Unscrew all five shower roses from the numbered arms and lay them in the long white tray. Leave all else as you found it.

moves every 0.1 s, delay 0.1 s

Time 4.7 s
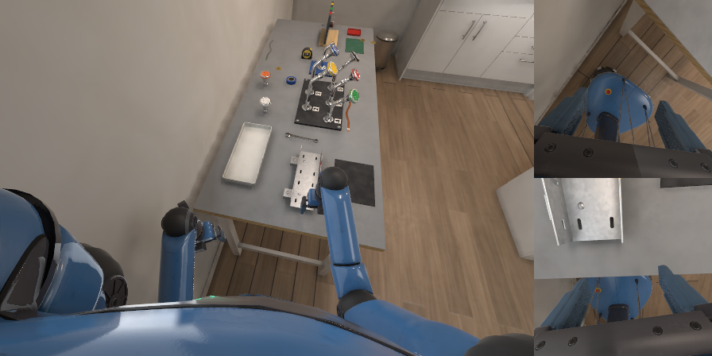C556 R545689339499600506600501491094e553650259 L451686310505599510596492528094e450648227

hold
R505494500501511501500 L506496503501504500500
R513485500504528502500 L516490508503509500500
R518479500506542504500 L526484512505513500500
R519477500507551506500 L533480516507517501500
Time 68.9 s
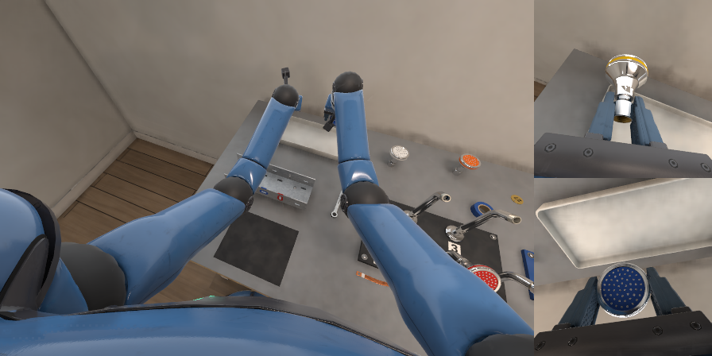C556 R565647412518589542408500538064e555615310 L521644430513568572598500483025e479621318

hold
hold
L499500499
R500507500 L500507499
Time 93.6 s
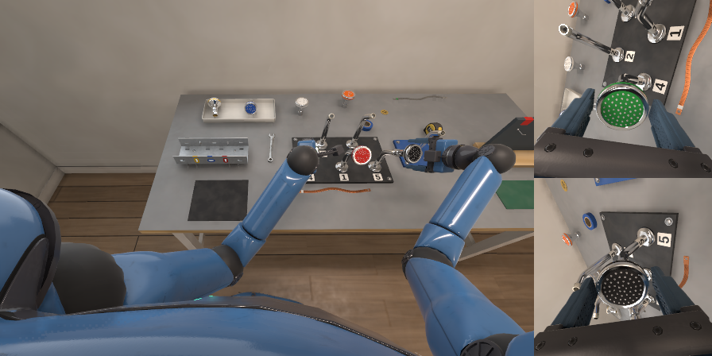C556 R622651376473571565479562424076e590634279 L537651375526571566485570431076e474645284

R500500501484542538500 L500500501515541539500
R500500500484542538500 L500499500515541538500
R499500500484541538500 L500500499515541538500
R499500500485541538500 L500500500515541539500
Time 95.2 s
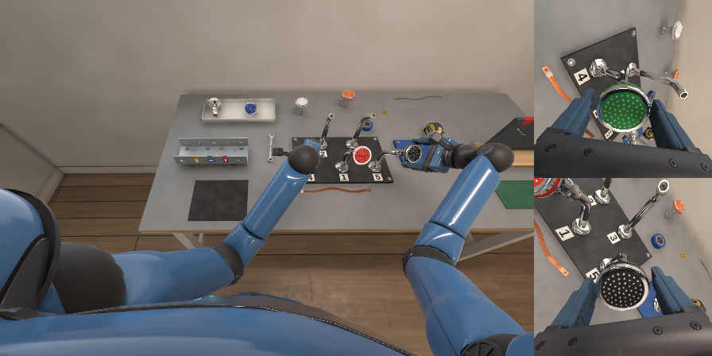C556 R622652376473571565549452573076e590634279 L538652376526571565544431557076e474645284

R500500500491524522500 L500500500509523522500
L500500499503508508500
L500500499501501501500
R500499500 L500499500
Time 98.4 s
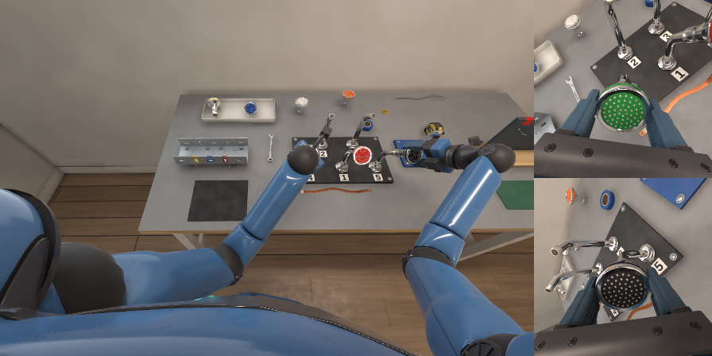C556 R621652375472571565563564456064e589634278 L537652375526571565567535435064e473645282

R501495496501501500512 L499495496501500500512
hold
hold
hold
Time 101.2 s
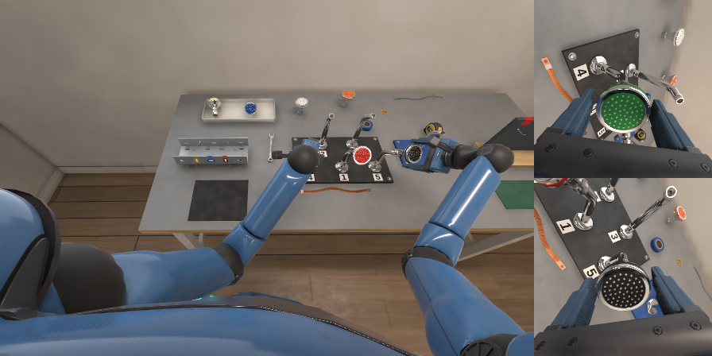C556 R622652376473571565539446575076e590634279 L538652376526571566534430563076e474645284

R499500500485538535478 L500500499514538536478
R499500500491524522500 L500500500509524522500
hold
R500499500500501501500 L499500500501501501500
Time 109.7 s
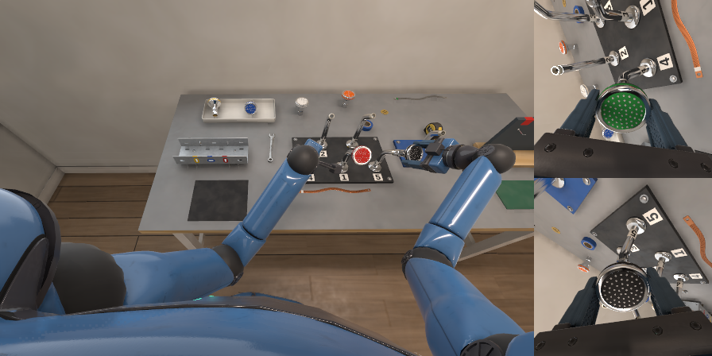C556 R622651375473571565455551427064e590635278 L537651375526571566460570441064e474645283

R500496497515459462500 L500497496485459461500
R500496497515458462500 L500496496485459461500
R500496496514461465500 L499496496486462464500
R500496496509476478500 L499495496492476478500
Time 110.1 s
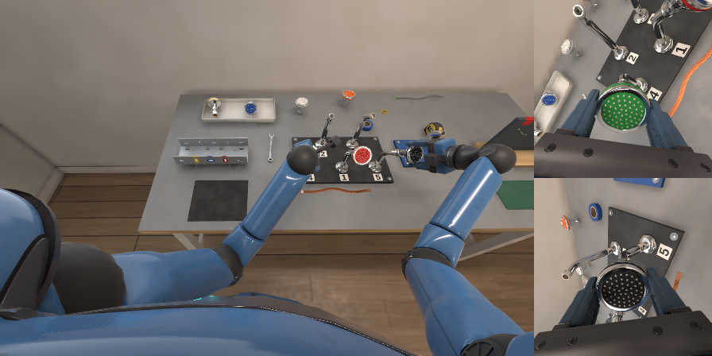C556 R622651375473571565538570440064e589635277 L537651374526571566543552427064e473645282

R500498498504492492500 L500497498497492492500
hold
L500500501500500500500
hold
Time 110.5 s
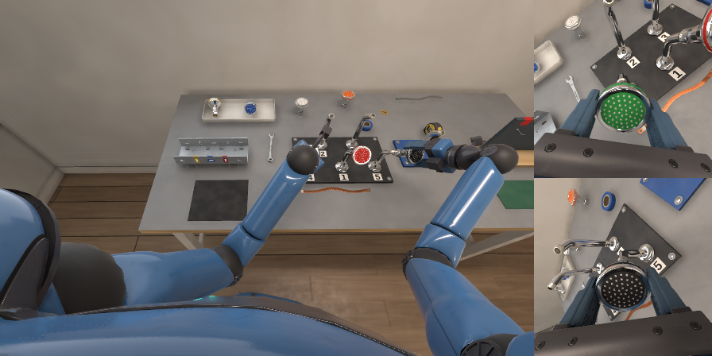C556 R622650375473571565563564456064e590635278 L537650374526571565567535435064e474645284

hold
hold
R499499499
R499499500
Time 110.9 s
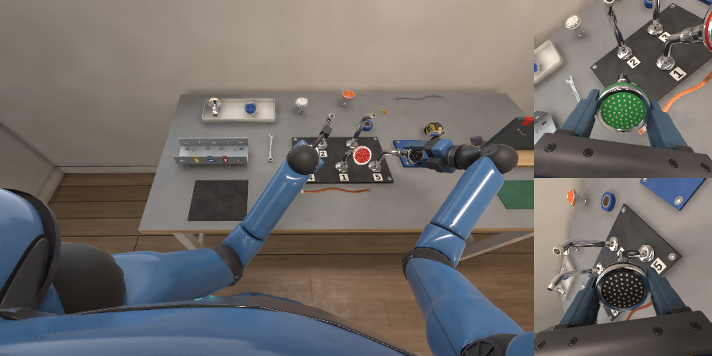C556 R622650375473571565562565456064e590635278 L537650374526571565567535435064e474645283

hold
hold
hold
R503491492 L497491492
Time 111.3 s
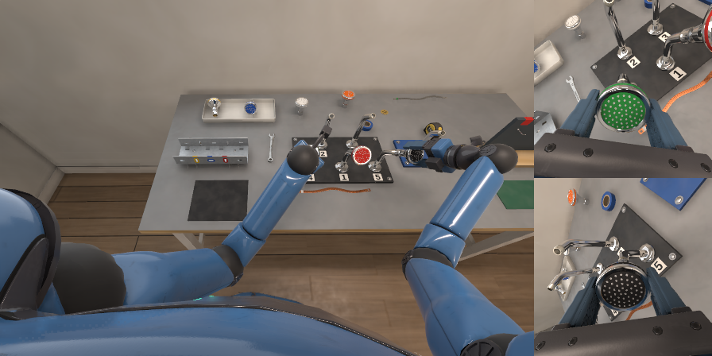C556 R622650375473571565562565456064e590635278 L537650374526571565567535435064e474645283

R505482484 L494483485501502502500
R503477482500499498500 L494485487504510510500
R497476485500497495500 L495491493507519519500
R488479494500497493500 L495494499509527526500
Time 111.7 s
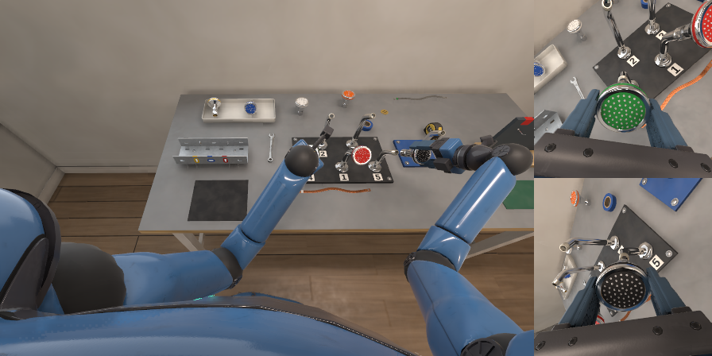C556 R623644370474571566563564456064e591635277 L535645370526571566560541432064e473646282

R480483503500497493500 L494495502511532530500
R476486509500496492500 L493496503511533532500
R474488511500497492500 L494496504511533533500
R474490512500498493500 L494496505510534533500
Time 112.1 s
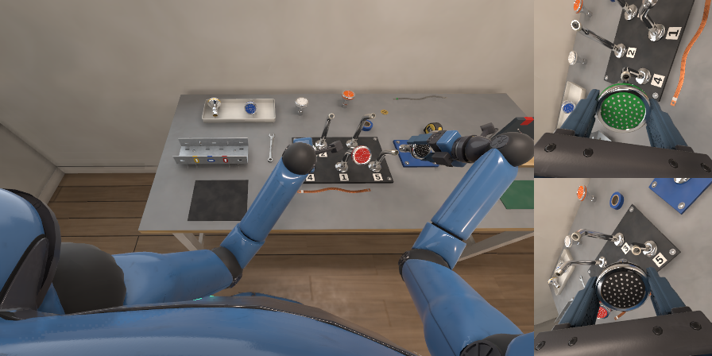C556 R616636370479574564572556460064e587636278 L533643370525572565502567426064e473645283

R475492512500498493500 L494497504510534533500
R476492513500498492500 L494497504510534532500
R475493513499498493500 L495497505510534532500
R474493513499498493500 L495498505509535532500
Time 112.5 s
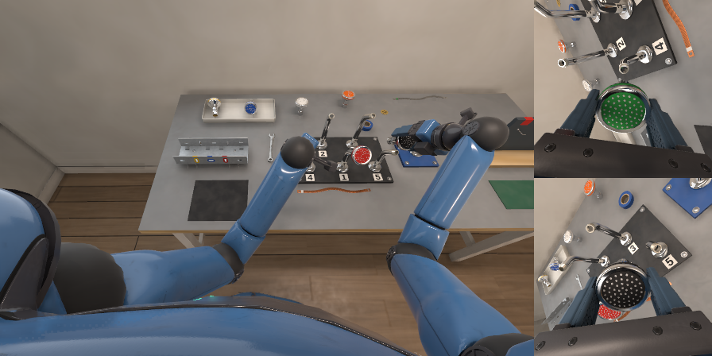C556 R605633376486576563580547462064e582635283 L530642372522573565436561453064e474645285

R475493513499499493500 L494498505509535532500
R475493513499499494500 L494497505509535532500
R475493513499498494500 L494497505509535532500
R474492513500498495500 L495497505509535532500
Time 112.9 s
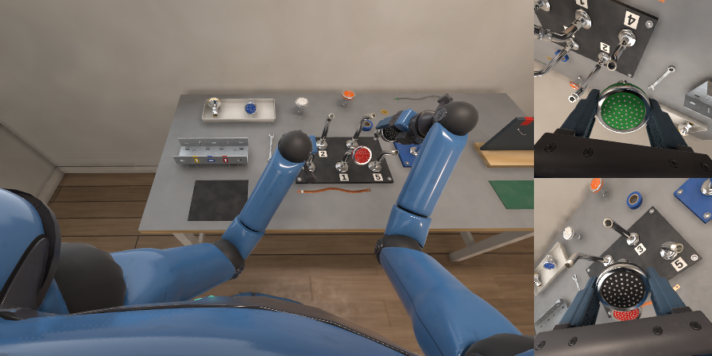C556 R593630382493579561585537463064e574633289 L528641375520575564402516512064e475643287

R474492512500498496500 L495497505509535531500
R475491511500498497500 L494497504508531527500
R478491510500498497500 L494497504506525522500
R487494505 L497497502504514512500
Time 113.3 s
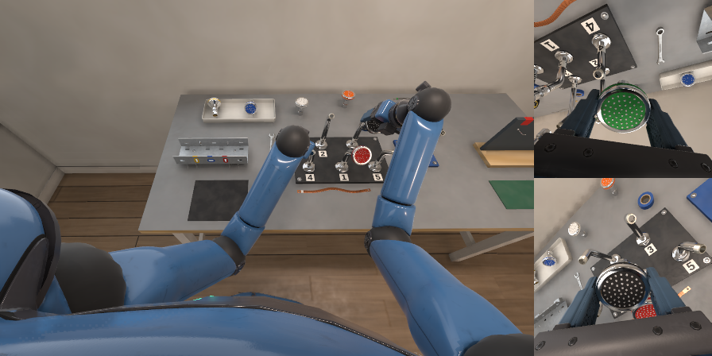C556 R583627387496579561588532465064e570632292 L526641377519575563419476553064e474643289

R496497501500499500500 L499498500501505504500
hold
hold
hold
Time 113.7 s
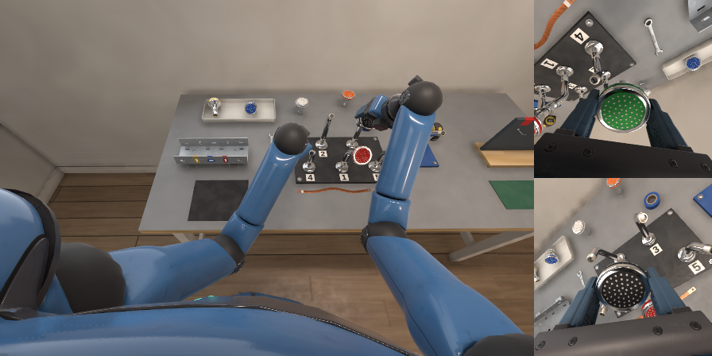C556 R580625389496579561589530466064e568631294 L525640378519575563429466562064e474643289

hold
hold
B503500501
B508501503
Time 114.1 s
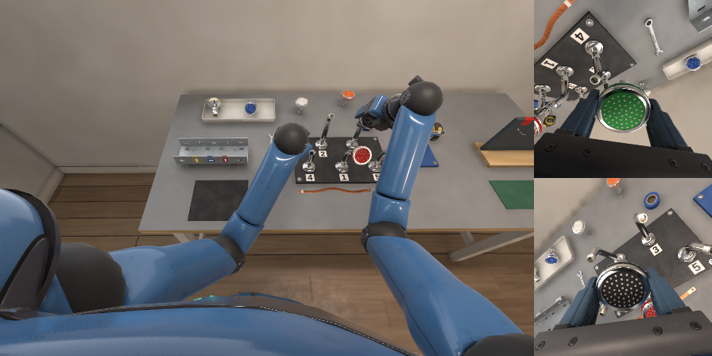C556 R580625389496579561589530466064e569631294 L525640378519575563429466562064e475643289

B512501505
B515502507
L500501502 B519502508
B522503509
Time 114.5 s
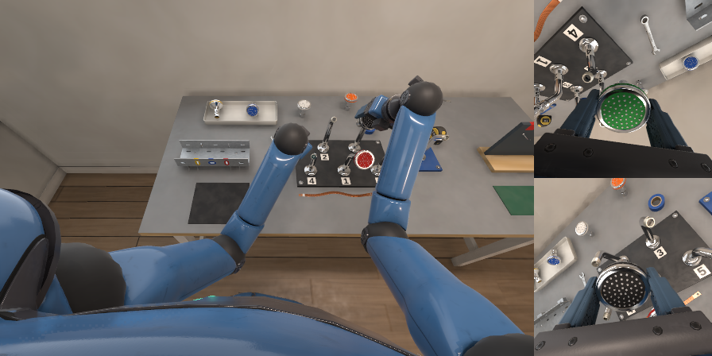C556 R580625389496579561589530467064e568631294 L525640378519575563429466562064e474643290

B525503510
B527503511
B529503513
B531504514
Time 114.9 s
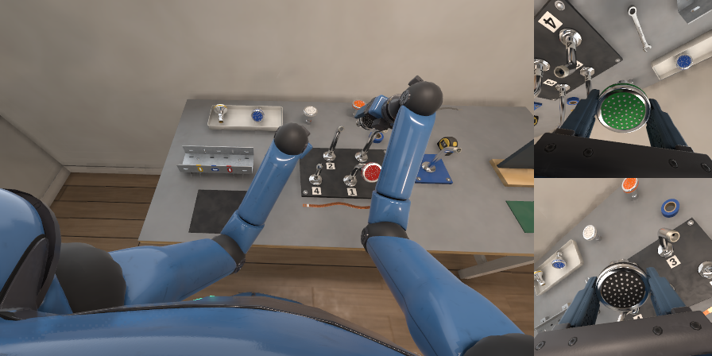C556 R580625389496579561589530467064e569631294 L525640378519575563429466562064e475643290

B533504514
B534504514
B534504514
B534504514
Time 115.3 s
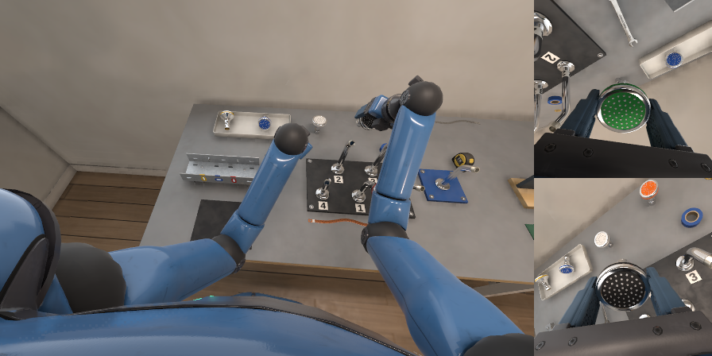C556 R580625389496579561589530466064e568631294 L525640378519575563429466562064e474643289

B534504514
B533504514
B531504514
B529504513
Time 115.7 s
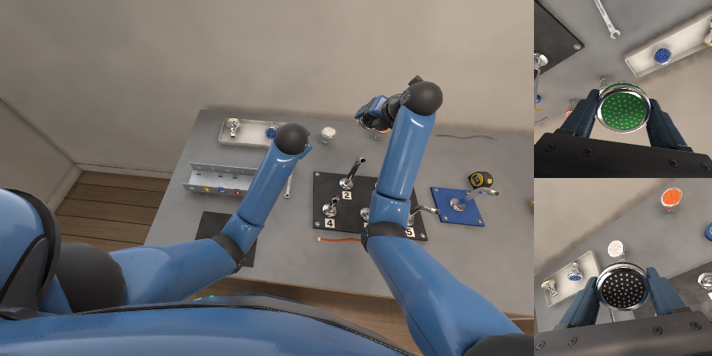C556 R580625389496579561589530466064e568631294 L525640378519575563429466562064e474643289

B528504511
B525503510
B522502510
B519502508
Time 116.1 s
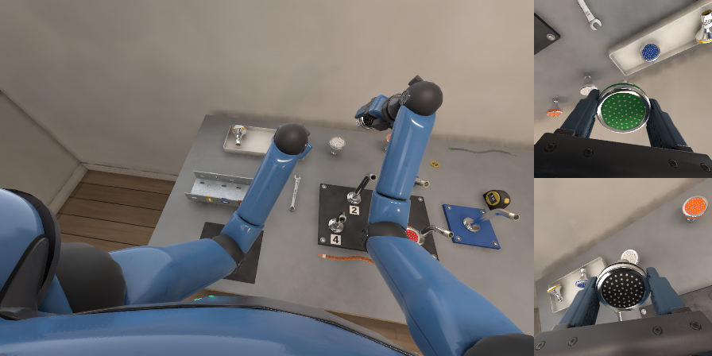C556 R580625389496579561589530466064e569631294 L525640378519575563429466562064e475643289

B516502506
B511501505
B507501504
B504501502
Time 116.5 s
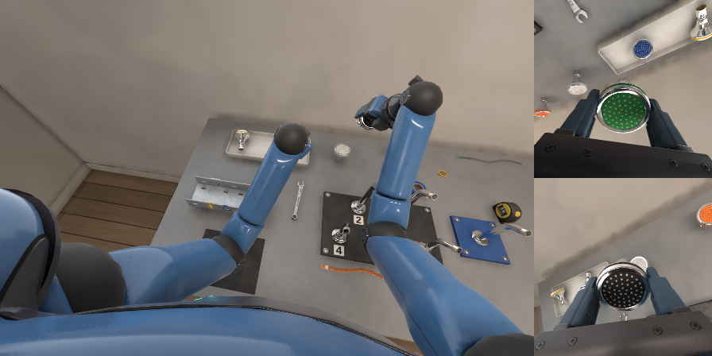C556 R580626388496579561589530466064e568631293 L525640378519575563429466562064e474643289

hold
hold
hold
hold
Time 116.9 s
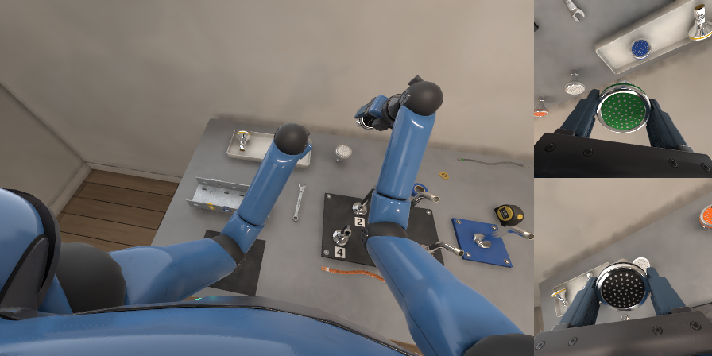C556 R580625389496579561589530466064e569631294 L525640378519575563429466562064e475643289

hold
R498500500 L498500501500502502500
R490506503500500499500 L493503509502511510500
R480513507500499498500 L486507518505520518500
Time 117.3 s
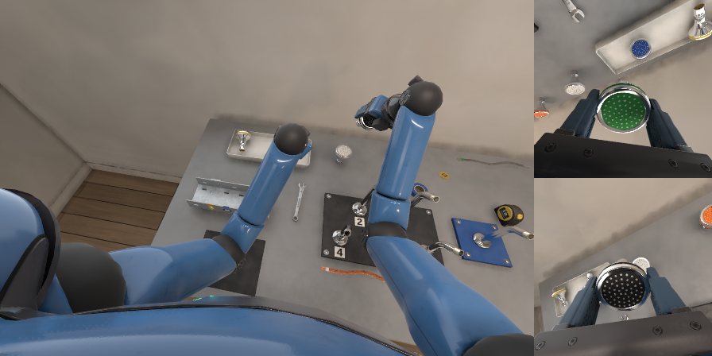C556 R579625389496579561589530466064e568631294 L525640378518576563430465563064e474643289

R469520511499498496500 L477511528506528525500
R461523514499498494500 L472512535505532530500
R457524515499498493500 L470512538505534533500
R457524515499497493500 L470511538505535533500
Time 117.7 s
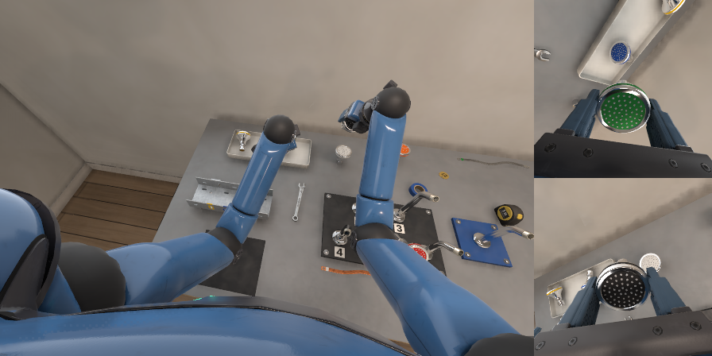C556 R567634394499580560592525468064e561632293 L516645390516577562476442578064e472641295

R458523514499496493500 L470511537504536533500
R459523514499496492500 L470511537503536533500
R459524514498495492500 L471512536502537533500
R460526514498495492500 L472514536502537532500
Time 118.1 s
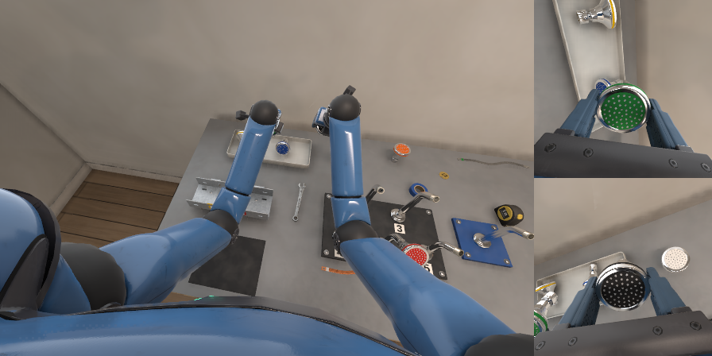C556 R546646401506582558596511474064e548631295 L501651409508581559556448564064e469635307

R464529513499495493500 L473517535502538531500
R469530510499495494500 L475520531501539531500
R479527506500496497500 L483521521502536527500
R489522503500498499500 L492519510502531522500
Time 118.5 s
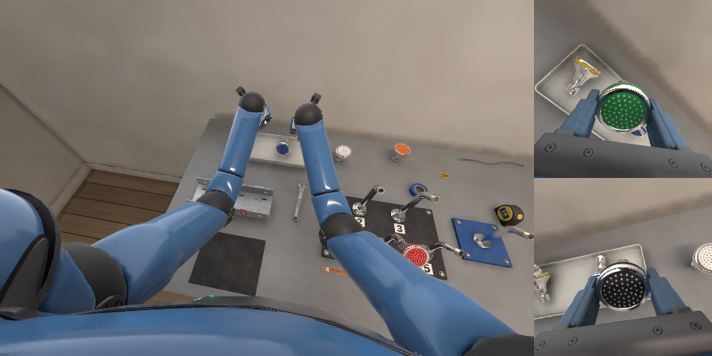C556 R533658406510582556598501480064e543628297 L491659422504582557595480523064e467630314

R497512500 L498511503501518513500
R500502499 L500502500501506504500
hold
L500499499500500500500
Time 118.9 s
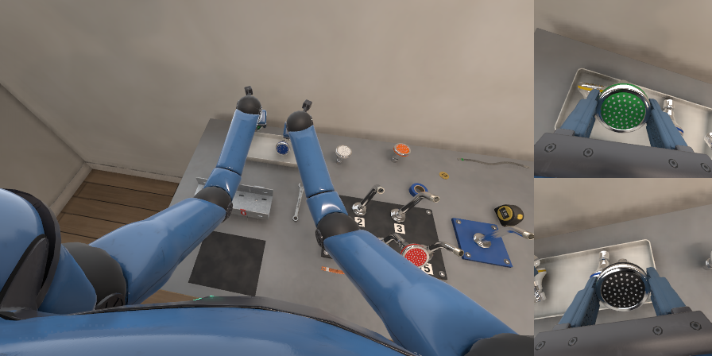C556 R529664407510582556598500482064e541628297 L489664425503582557600500494064e465629315

R501501500500499499505 L501501499500500500505
R502511500 L502511499500501500500
R504521499500499499500 L504521499500501501500
R505526499500499499500 L505526499500501501500
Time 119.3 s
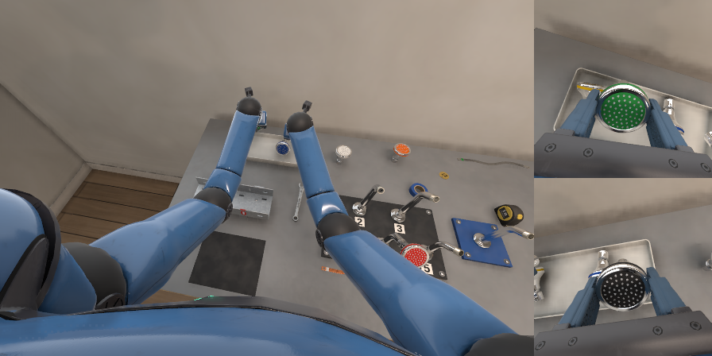C556 R530668407510582556598499483064e542629296 L489668425504582557600500493064e466629315

R504526499500498499500 L505526499500502501500
R503526499500498499500 L503526499
R501525499500499499500 L501524499
R500519498501501501500 L500519498
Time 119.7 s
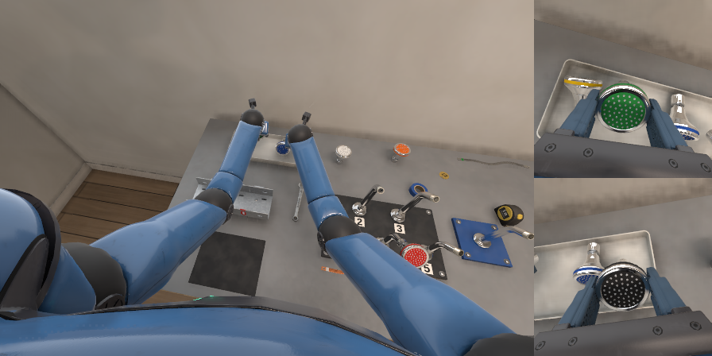C556 R532678407510582556599498485064e542629296 L491678425504582557600501491064e466630315

R499513497501504503500 L500513497500498499500
R499510495 L500509495
R499508493 L500508494500499499500
R499512495 L500512495
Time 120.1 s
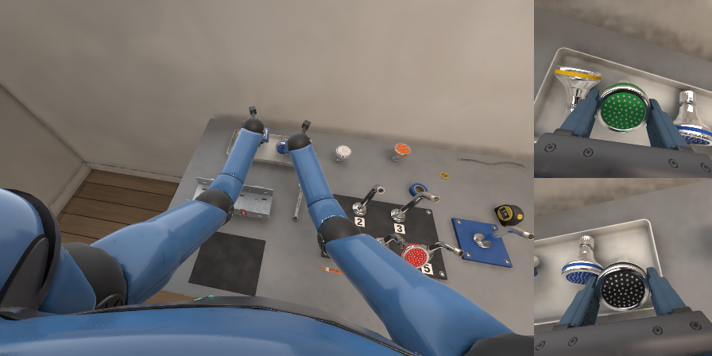C556 R531685406511582557598500482064e542631294 L491685424504582557600500493064e466631313

R500516499 L499517498
R500517501 L499518501
R500516500 L500516500
R500509499 L500509499
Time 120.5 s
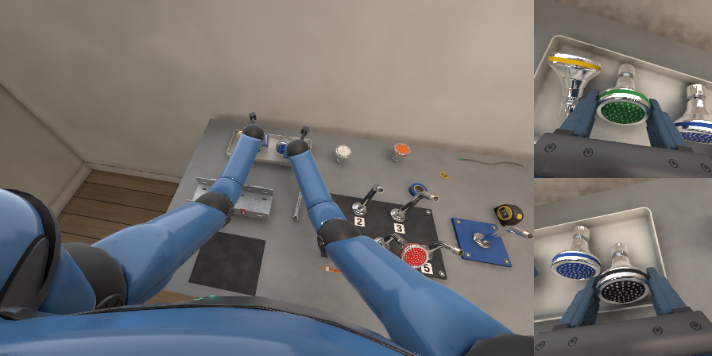C556 R531691405511582557598500482064e542630294 L491691423504582557600500493064e466631313

R500502499 L500502499
hold
hold
hold
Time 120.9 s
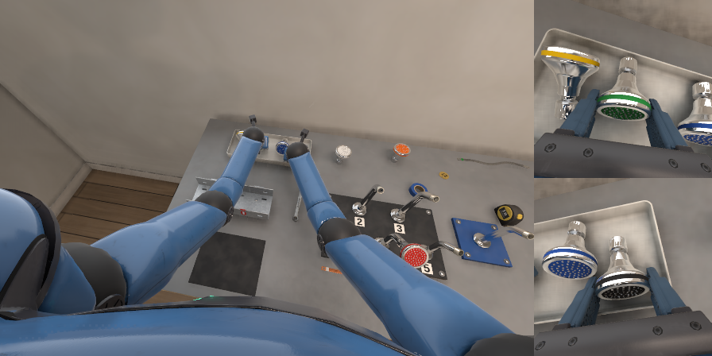C556 R531693405511582556598500482064e542630295 L491693423504582557600500493064e466630314

hold
hold
L500500501
hold
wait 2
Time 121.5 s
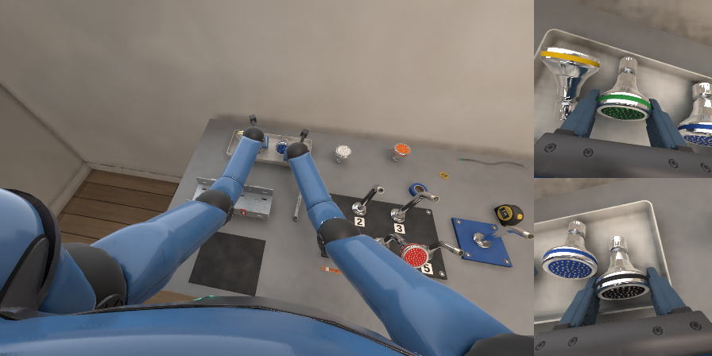C556 R531693405511582556598500482064e542630295 L491693423504582557600500493064e466630314

R500500500500500500510 L499500500500500500510
R500500500500500500508 L499500500500500500508
hold
hold
hold
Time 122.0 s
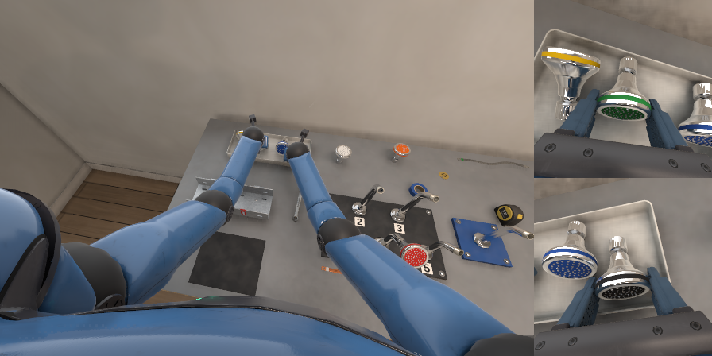C556 R531694405511582556598500482074e542630295 L491694423504582557600500493072e466630314

hold
R500493499 L500493500
R500482499 L501482500
R500470500 L501469500
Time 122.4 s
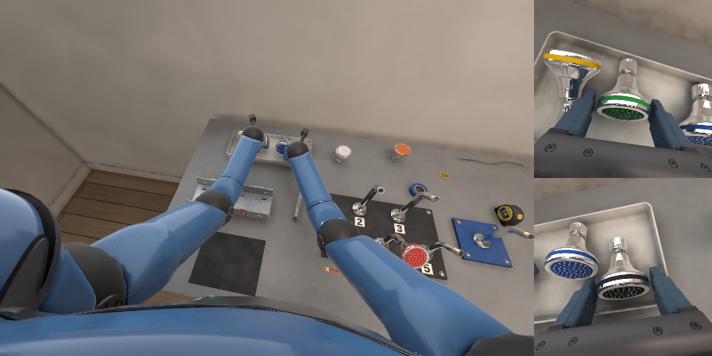C556 R531691404511582556598500482072e542630294 L491692423504582557600500493072e466630314

R500459500 L500459500
R505455496500502500522 L502456496501500500522
R515456490500505502500 L506460490501501500500
R525461484501507503500 L511466482501502500500
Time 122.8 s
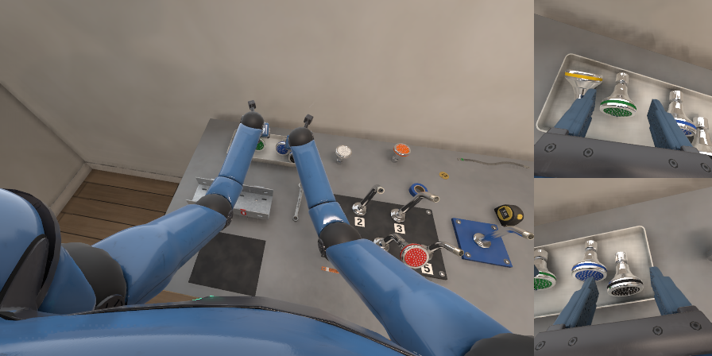C556 R533674403511582556598501480072e543632293 L492674422504582558600500493072e466632312

R534467479501508503500 L515470476502502501500
R539473476501509503500 L518476471503503501500
R541477474501509503500 L520480469503504501500
R542479473501509502500 L520482468503504501500
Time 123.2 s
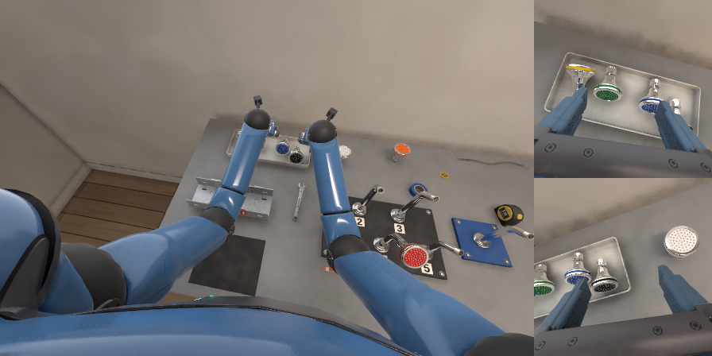C556 R547660394514581557595506468094e548637287 L498662411506579560599501489094e467637305

R542480474501510502500 L520483467503505502500
R542482474501510502500 L521485467503505502500
R543483473501510502500 L521486467503505502500
R544483473501510503500 L521486466503505502500
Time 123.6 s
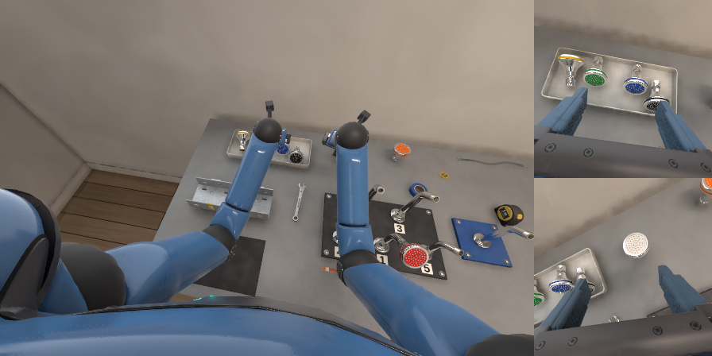C556 R566651382519581556589510455094e554641280 L507654396509577564598504482094e468642295

R544482473501510503500 L521486466503505502500
R543483472501510502500 L521487466503505503500
R543483473502510502500 L521487466503505503500
R543483473502509503500 L521487466503506503500
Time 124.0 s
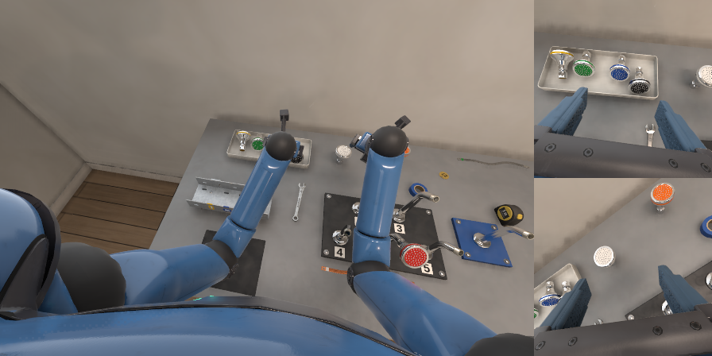C556 R584643370523580555581515443094e560644275 L516648381511574567596509475094e470645287

R543482473502509504500 L521486467503506503500
R541482474502509504500 L520486467502505503500
R539482475502509504500 L520485467502504503500
R535483478502507503500 L519485470502503503500
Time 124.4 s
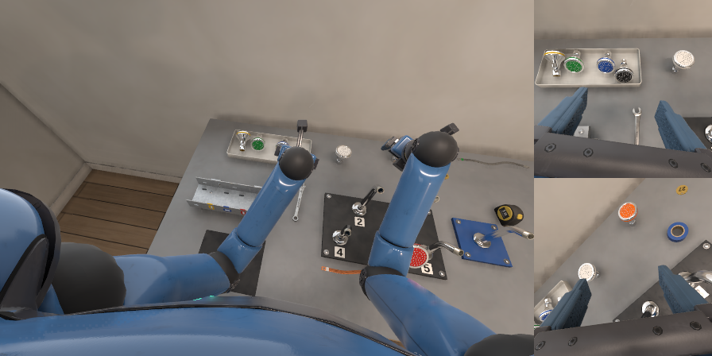C556 R603635359526580555572522434094e567644273 L525642366513571569593514467094e471647280

R527486483501505502500 L515487475501502502500
R517491489501504502500 L510491484500502501500
R507496496 L504497493
hold
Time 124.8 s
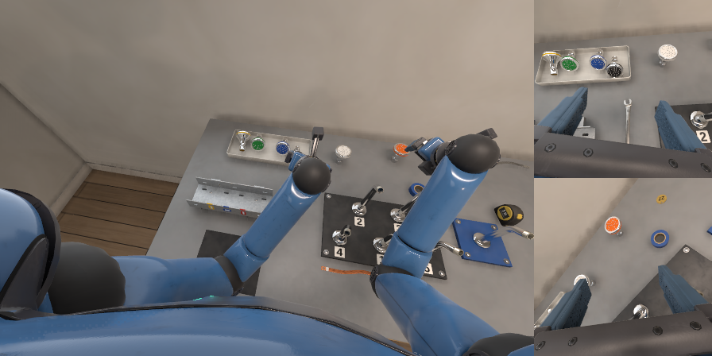C556 R613630352527579555566526429094e573643273 L531637357513571570592518465094e474647277

L499500501
hold
hold
hold
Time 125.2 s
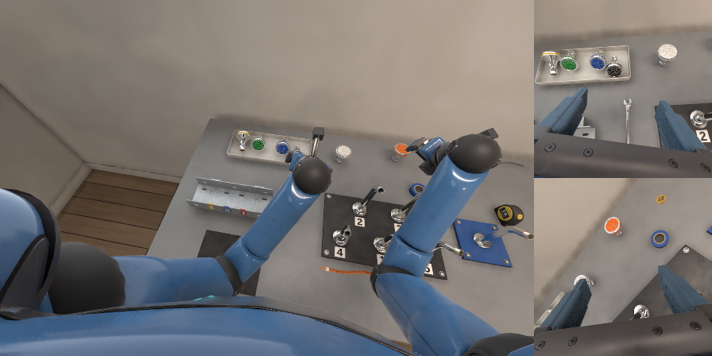C556 R613630352527579554566526429094e574643273 L531637357513571569592517465094e475647277

B498498500
B494494500
B490489500
R501499497 B486485500
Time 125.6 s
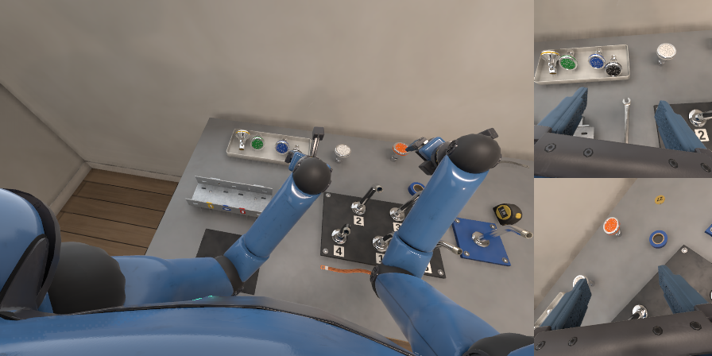C556 R613630352527580554566526429094e574643272 L531638356514571569592517464094e475647277

B482481501
B478477501
B475474500
B472471500
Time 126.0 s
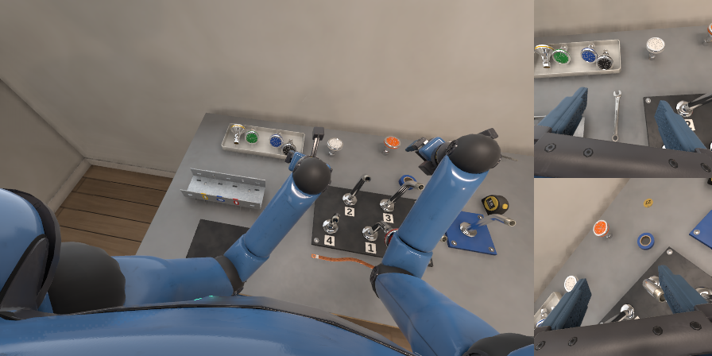C556 R613630352527580554566526429094e572643274 L531637357514571569592517464094e474647279

B470468501
B468466501
B467464501
B466463500
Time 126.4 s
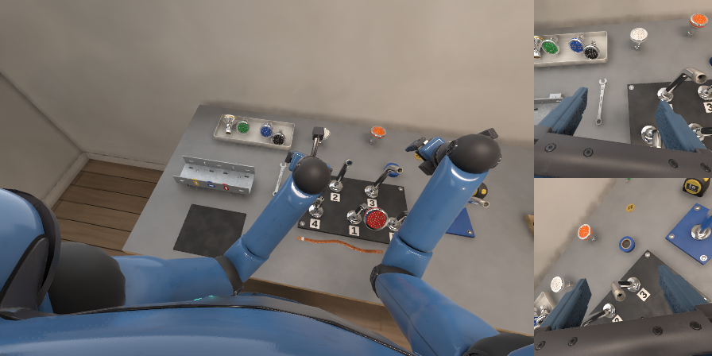C556 R613630352527579554566526429094e573643273 L531637357514571569592517464094e475647277

B465463500
B464463501
B465463501
B466464501
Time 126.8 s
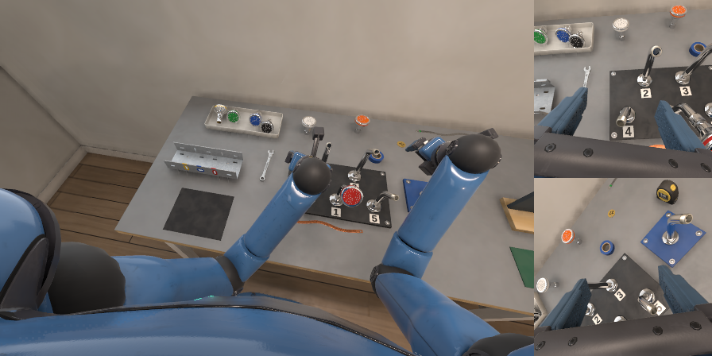C556 R613630352527580554566526429094e572643275 L531637357513571569592517465094e473647279

B467466501
B469468500
B472470500
B475473501
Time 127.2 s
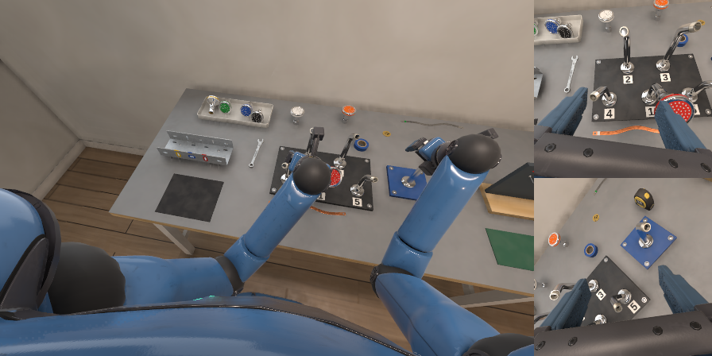C556 R613630352527579554566526429094e572643275 L531637357513571570592517465094e473647279

B478476501
B481480500
B485484500
B489488500
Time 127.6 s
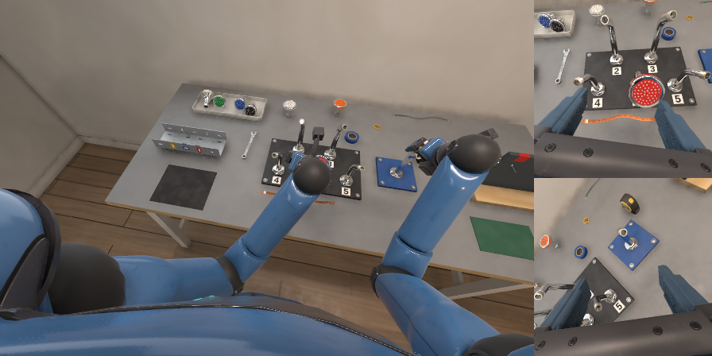C556 R613630352527579554566526429094e572643274 L531637357513571570592518465094e474647279

B493492500
hold
hold
hold
